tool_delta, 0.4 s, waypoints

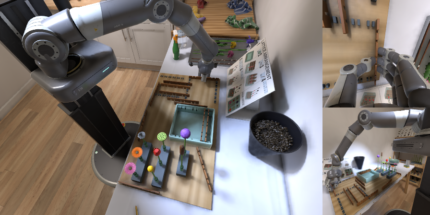R 217 791 821, 6 96 26, 22 -26 94, 1, tips 0 -13 175, 30 11 178, 0 11 178, -30 12 178. Base. Camera 835, -8 80 59, 100 10 0

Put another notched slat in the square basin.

R500507476501499501499t500509496i500495498m500495498r500496498 B500500500
